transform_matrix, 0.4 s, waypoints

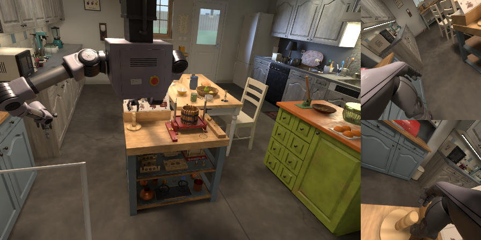R 608 -114 917, 0 0 -100, 63 78 0, 53, tips 14 13 125, 24 81 126, 5 81 125, -11 40 66, -27 38 59. L 331 482 951, 0 0 -100, -100 0 0, 96, tips 15 12 123, 26 -105 124, 5 -106 125, -16 -106 122, -40 -102 103. Base. Camera -1047 279 1653, 80 -41 -43, -42 -90 7
right matrix: -0.775 0.632 -0.002 0.608 0.632 0.775 0.000 -0.114 0.001 -0.002 -1.000 0.917; gripper: 0.053; thumb: 0.014 0.013 0.125; index: 0.024 0.081 0.126; middle: 0.005 0.081 0.125; ring: -0.011 0.040 0.066; little: -0.027 0.038 0.059
left matrix: -0.001 -1.000 0.000 0.331 -1.000 0.001 0.000 0.482 0.000 0.000 -1.000 0.951; gripper: 0.096; thumb: 0.015 0.012 0.123; index: 0.026 -0.105 0.124; middle: 0.005 -0.106 0.125; ring: -0.016 -0.106 0.122; little: -0.040 -0.102 0.103
base: 0.000 0.000 0.000

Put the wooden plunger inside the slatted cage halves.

right matrix: -0.775 0.632 -0.002 0.608 0.632 0.775 -0.001 -0.114 0.001 -0.002 -1.000 0.876; thumb: 0.015 0.013 0.125
left matrix: -0.001 -1.000 0.000 0.331 -1.000 0.001 -0.001 0.482 0.001 0.000 -1.000 0.950
